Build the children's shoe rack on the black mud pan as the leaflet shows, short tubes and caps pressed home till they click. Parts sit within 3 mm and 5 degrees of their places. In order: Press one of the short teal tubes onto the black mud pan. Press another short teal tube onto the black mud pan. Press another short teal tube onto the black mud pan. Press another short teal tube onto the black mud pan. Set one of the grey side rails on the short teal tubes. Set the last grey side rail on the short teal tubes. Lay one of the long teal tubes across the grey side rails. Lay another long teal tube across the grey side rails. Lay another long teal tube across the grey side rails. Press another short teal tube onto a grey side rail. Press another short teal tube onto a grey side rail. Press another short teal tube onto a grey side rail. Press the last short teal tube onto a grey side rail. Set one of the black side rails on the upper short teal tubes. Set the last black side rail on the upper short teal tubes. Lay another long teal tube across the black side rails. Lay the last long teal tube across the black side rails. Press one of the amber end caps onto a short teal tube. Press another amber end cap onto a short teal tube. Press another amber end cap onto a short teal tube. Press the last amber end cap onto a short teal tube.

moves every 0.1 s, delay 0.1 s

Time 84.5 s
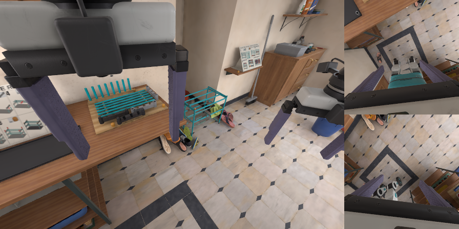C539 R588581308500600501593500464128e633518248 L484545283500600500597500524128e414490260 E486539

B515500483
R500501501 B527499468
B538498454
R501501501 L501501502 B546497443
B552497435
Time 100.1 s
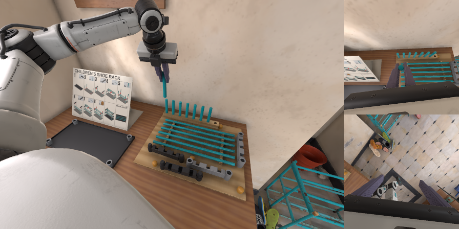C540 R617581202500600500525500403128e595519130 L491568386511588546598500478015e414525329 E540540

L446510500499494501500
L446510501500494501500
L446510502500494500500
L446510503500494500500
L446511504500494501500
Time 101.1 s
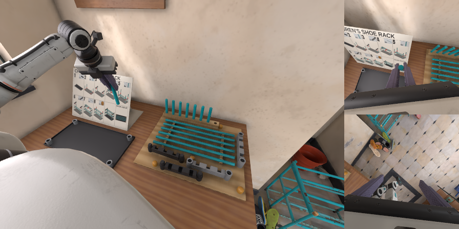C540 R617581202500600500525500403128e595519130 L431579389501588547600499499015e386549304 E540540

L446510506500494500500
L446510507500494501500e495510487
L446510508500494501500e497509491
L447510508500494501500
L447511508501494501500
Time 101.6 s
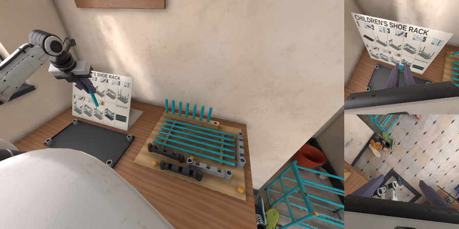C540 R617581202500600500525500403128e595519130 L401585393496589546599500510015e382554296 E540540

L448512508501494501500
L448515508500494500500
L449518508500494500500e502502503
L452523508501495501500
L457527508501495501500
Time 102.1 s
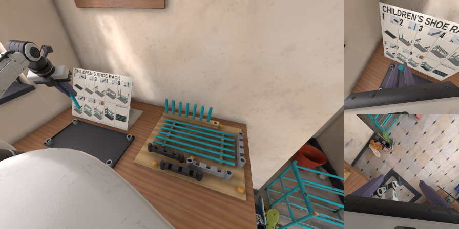C540 R617580202500600500525500403128e595519130 L372593398491589545598499521015e382554295 E540540

L465530506501495501500
L475531505501496501500
L485529503
L494524502
L498516501500499500500
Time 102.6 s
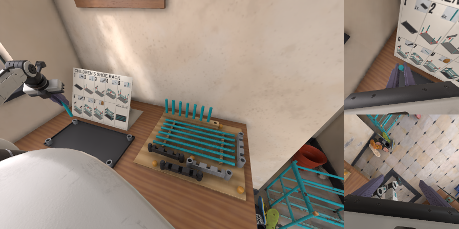C540 R617580202500600500525500403128e595519130 L355609400487588545596500528015e383554298 E540540

L499507501
hold
hold
hold
hold
L501505501
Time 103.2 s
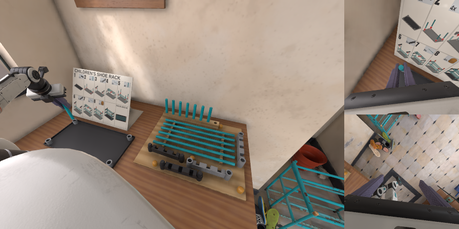C540 R617580202500600500525500403128e595519130 L354613401486588545596500529015e384554298 E540540

L501510501501500500500
L501511501
L500511500e502507499
L500510500e502506501
L500512500
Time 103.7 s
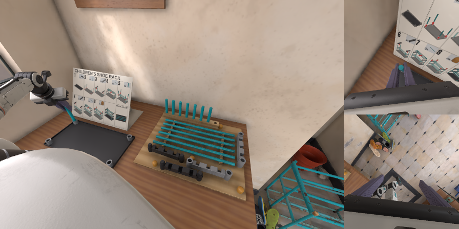C540 R617581202500600500525500403128e595519131 L354619401486588546596500528015e384556298 E540540

L500512500
L500510500
L500510500
L500513500
hold
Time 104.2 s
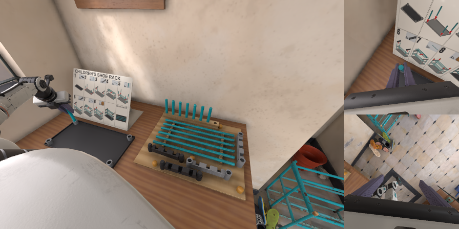C540 R617581202500600501525501403128e594519131 L354623402486588546596501528015e384557300 E540540

hold
L500512499
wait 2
L500506500
L500501500500500500512
L501500500
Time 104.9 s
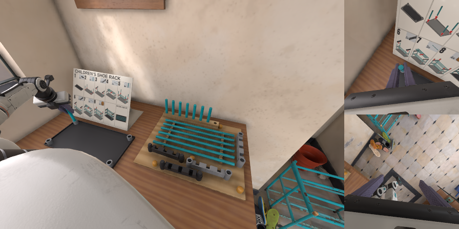C540 R617581202500600500525500403128e595519131 L354623402486588546596500529015e384557299 E540540

L501499500
hold
hold
hold
L499499500
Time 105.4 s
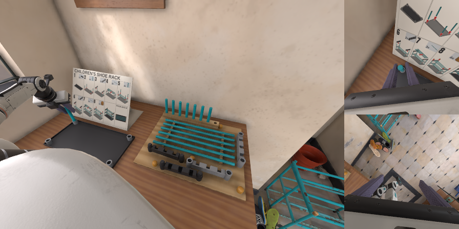C540 R617580202500600500525500403128e595519130 L354622401486588546596500529027e384557298 E540540

L499489500
L500477500
L501470499
L504468499500501500500
L516471498499502500500
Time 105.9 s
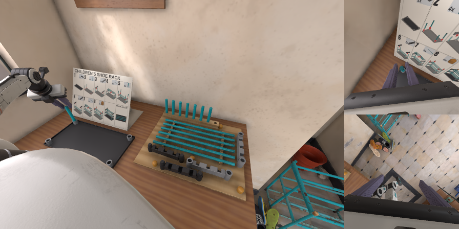C540 R617581202500600500525500403128e595519130 L355612401486587546596500528027e383555297 E540540

L530477496499504500500
L542485494499506500500e497506491
L550492493499506500500e498508492
L554498493498506500500
L556501492498507500500
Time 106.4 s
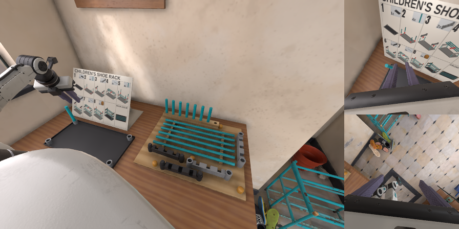C540 R617580202500600500525500403128e595519130 L375602398489588546598501520027e382556293 E540540

L556502492498507499500
L555502492498507499500e501499503
L556502494498507499500e503498508
L556502495498507499500e504495511
L556501495498507500500e505492514
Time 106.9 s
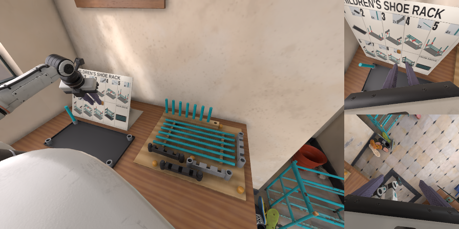C540 R617580202500600500525500403128e595519130 L405603394495589545600502507027e382555294 E540540

L555501495499507500500e506490516
L555501495499507499500e509488520
L555501495498507499500e510486521
L555501497498507499500
L555501497499507500500
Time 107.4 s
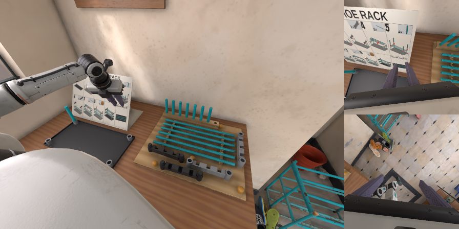C540 R617580202500600500525500403128e595519130 L436603391500590543600502494027e386549304 E540540

L555501497499507500500
L555501498498507499500
L554501499498506499500
L554501500499506500500
L555500500499507500500
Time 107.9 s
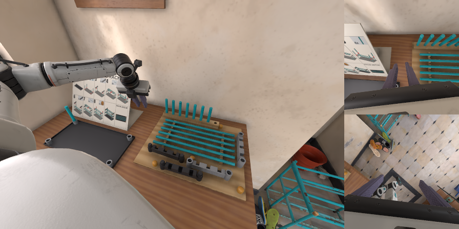C540 R617580202500600500525500403128e595519130 L466604390505592540598502482027e399537319 E540540

L555500500499507499500
L555500501499507499500
L554501502499507500500
L555501502499507500500
L555501502499507499500e546491515
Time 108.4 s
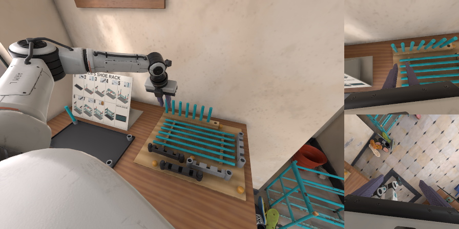C540 R617580202500600500525500403128e595519130 L496605390509592537595502470027e420529333 E540540

L554500503499507499500
L554500504499506500500
L554501505499506500500
L554500505499507500500
L553500505500507499500
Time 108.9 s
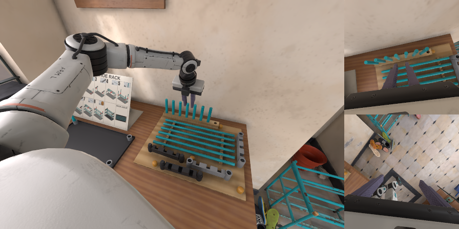C540 R617581202500600500525500403128e595519130 L527605392514594533591501458027e447527339 E540540

L551500505500506499500
L544501505500505500500
L538502505500505500500
L528504504500504499500
L519506502500503499500
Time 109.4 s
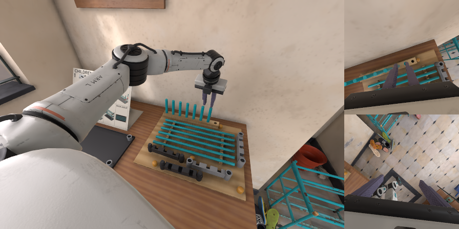C540 R617581202500600500525500403128e595519130 L551606393517594529586500449027e474533336 E540540

L510504502
hold
hold
hold
L500510501e501501499
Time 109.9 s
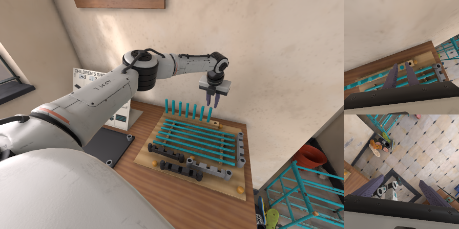C540 R617581202500600500525500403128e595519130 L555608394518594529585500447027e480535334 E540540

L500521501
L499523501
L499520501
L500516500
L500514499
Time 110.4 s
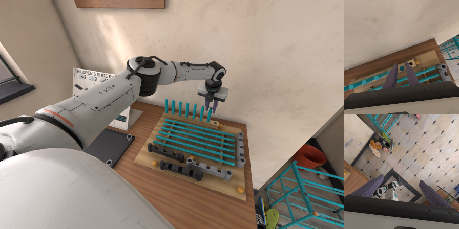C540 R617581202500600500525500403128e595519130 L555618394518594529585500447027e481539333 E540540

L500511500
L500509500
hold
L500501500
L500500500500500500473
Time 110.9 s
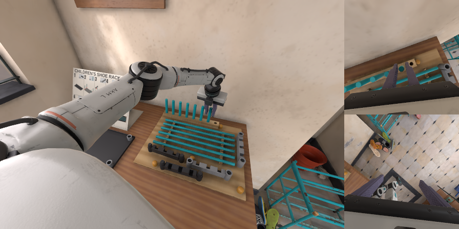C540 R617581202500600500525500403128e595519130 L555622394518594529585500447027e482542333 E540540

hold
hold
hold
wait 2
L500498500
L500489500
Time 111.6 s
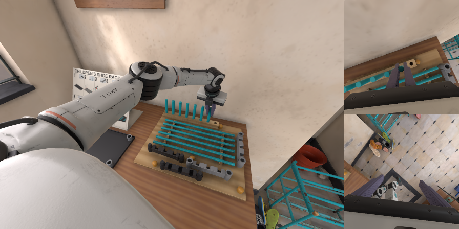C540 R617581202500600500525500403128e595519130 L555622394518594529585500447015e482542333 E540540

L499479500
L496472498
L490472495
L476476490e467476510
L462484485e452476511
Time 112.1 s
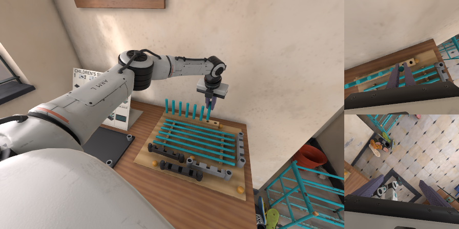C540 R617581202500600500525500403128e595519130 L552610393518594529585500447015e477536335 E540540

L453491480
L450497478
L449501477
L449502477e447497496
L449502478e449498492
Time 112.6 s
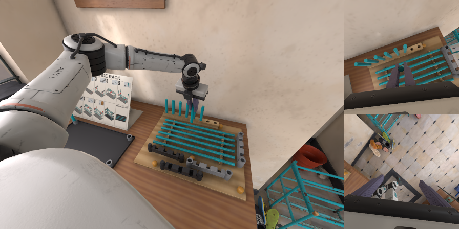C540 R617580202500600500525500403128e595519130 L526606382519594530585500447015e446527339 E540540

L448503479e448503488
L448503480e447507484
L448503481
L447503482
L447503483
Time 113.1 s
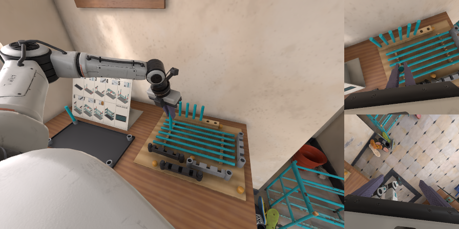C540 R617581202500600500525500403128e595519130 L498607371519594529585499447015e417530331 E540540

L446502485
L446502486
L446503487
L445503488
L445503489e470528451
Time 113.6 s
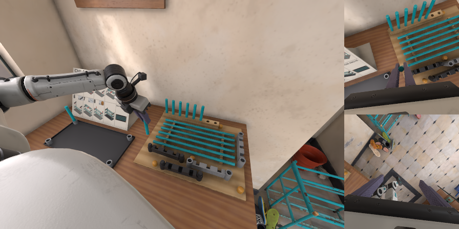C540 R617581202500600500525500403128e595519130 L468608363519594529585499447015e391543311 E540540

L445502490e477529451
L445502492e482524452
L445502493e486518453
L445503494e491514458
L445502495e494511462
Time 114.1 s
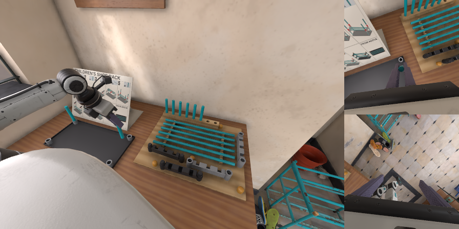C540 R617580202500600500525500403128e595519130 L438609359519594529585499447015e378557284 E540540

L444502496e496508467
L445502497e498505473
L445502499e499503478
L445502500e500503485
L445502501
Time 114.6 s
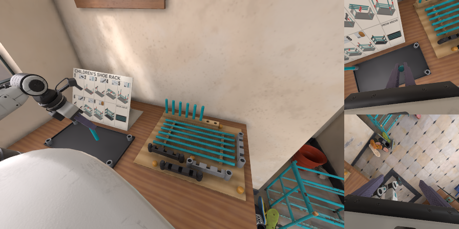C540 R617581202500600500525500403128e595519130 L408610357519594529585499447015e376561267 E540540

L445501502
L445502503
L445502504e500499504
L445501505
L446502506
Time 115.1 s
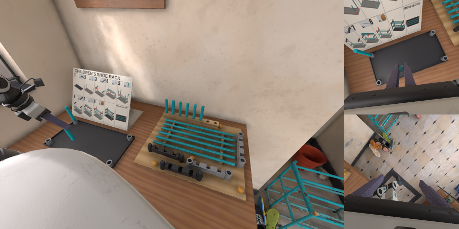C540 R617581202500600500525500403128e595519130 L377611359519594529585499447015e376560266 E540540

L447502506
L448502505
L453502505
L461503505
L471504504
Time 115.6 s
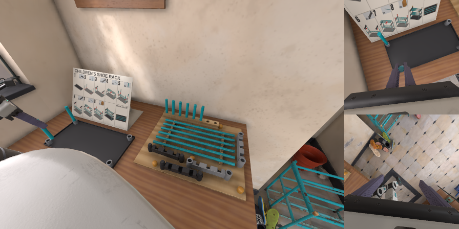C540 R617581202500600500525500403128e595519130 L350612362520594529585498447015e376555277 E540540

L479506503
L489504502
hold
hold
L500500500
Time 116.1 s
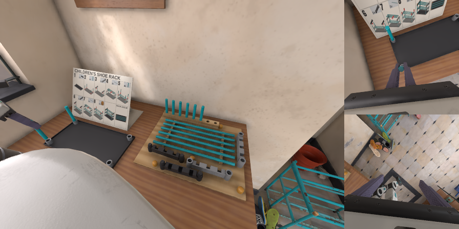C540 R617581202500600500525500403128e595519130 L343614363518594529585500447015e378553285 E540540

hold
L500501501
L500505501
L500509501501500500500
L500511501
L500511500
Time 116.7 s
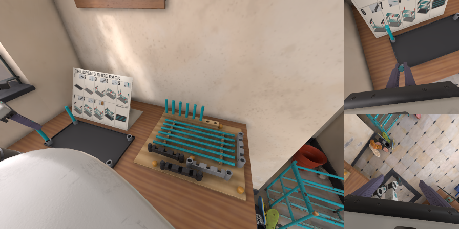C540 R617581202500600500525500403128e595519130 L342616363518594529585500447015e378554285 E540540

L500511500
L500511500
L500510500
L500510500
L500511500
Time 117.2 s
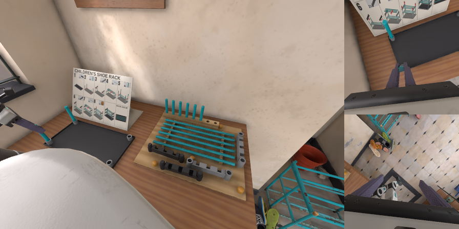C540 R617581202500600500525500403128e595519130 L343622363518594530585500447015e379556285 E540540

L500513500
L499513500
hold
hold
L500507500
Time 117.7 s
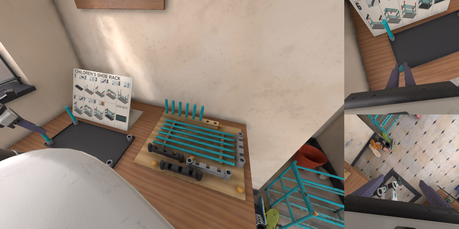C540 R617581202500600500525501403128e594519131 L342623364518593530585501447015e378557287 E540540

L500501500500500500512
L500500501
hold
hold
hold
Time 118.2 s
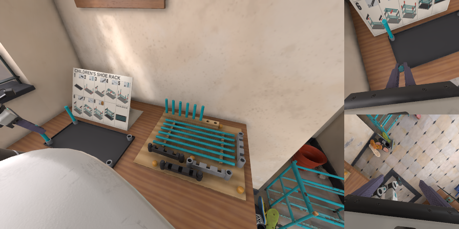C540 R617580202500600500525500403128e595519130 L343623363518593530585500447015e379557285 E540540

hold
L500498499
L500489499
L500478499
L501470500
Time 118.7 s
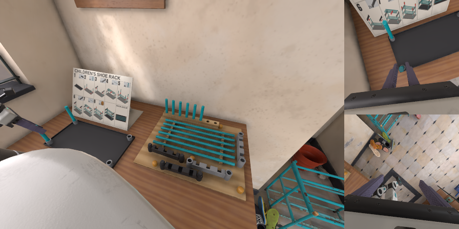C540 R617580202500600500525500403128e595519130 L343621363518593530585501447027e378556285 E540540

L503468501
L514472503
L527478505
L540485507
L548491508
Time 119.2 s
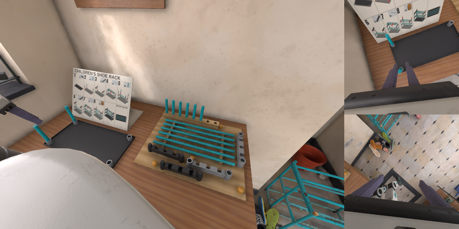C540 R617581202500600500525500403128e595519130 L349605364518594530585501447027e376552280 E540540

L552496509
L553499510
L552501510e501506500
L552501510e502506504
L553501510e502503507
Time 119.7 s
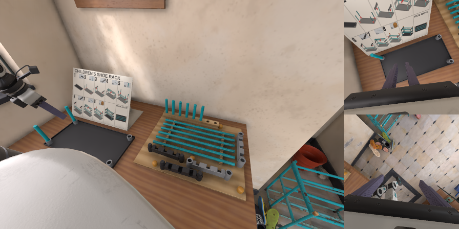C540 R617580202500600500525500403128e595519130 L376603369517594530585501448027e376555275 E540540

L553501510e502500511
L552501510
L552501510
L553501509
L552501509
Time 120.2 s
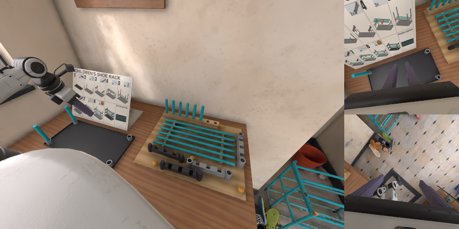C540 R617580202500600500525500403128e595519130 L405603374518594530585501448027e377554281 E540540

L552501509e507493525
L552500510e510493529
L552500510e512490531
L552501509e514487532
L552501509499500500500e517485534
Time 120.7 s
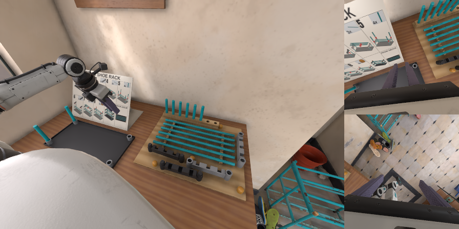C540 R617581202500600500525500403128e595519130 L434604379518594530585501447027e382549296 E540540

L552500510
L551501509
L552500509
L552500509
L552501510
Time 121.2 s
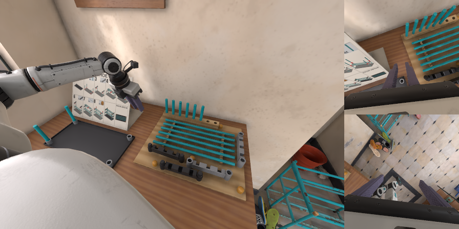C540 R617580202500600500525500403128e595519130 L463604384517594529585501448027e394540315 E540540

L552501510
L551500510e540485527
L551500509e542485524
L552500509
L552500510
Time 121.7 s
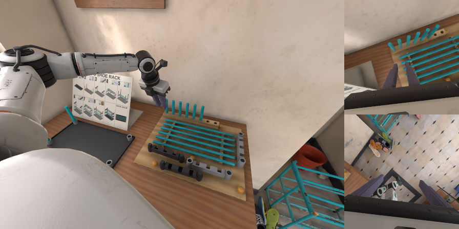C540 R617581202500600500525500403128e595519130 L492605389517594529585500448027e416532331 E540540

L552500510
L552500510
L552501509
L551501509e552499505
L548500509
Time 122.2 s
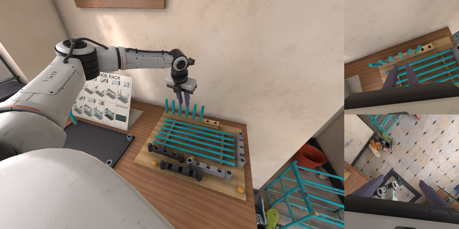C540 R617580202500600500525500403128e595519130 L521605394517594529585500448027e444531339 E540540

L542501509
L535502507
L526504506
L519505504
L510504502
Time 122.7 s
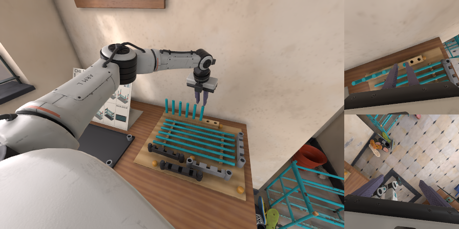C540 R617581202500600500525500403128e595519130 L542607397517594529585500448027e468533338 E540540

hold
hold
hold
hold
L500511501
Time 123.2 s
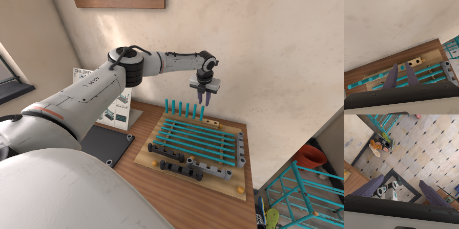C540 R617581202500600500525500403128e595519130 L545608398518594529585500447027e471534337 E540540

L500521500
L500523500
L501520500
L500517500
L500514500
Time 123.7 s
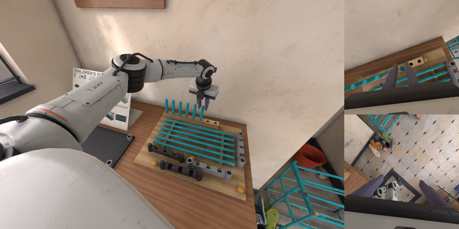C540 R617581202500600500525500403128e595519130 L545617398518594529585500448027e472539337 E540540

L500510500e504502500
L500508500
L500504501
hold
hold
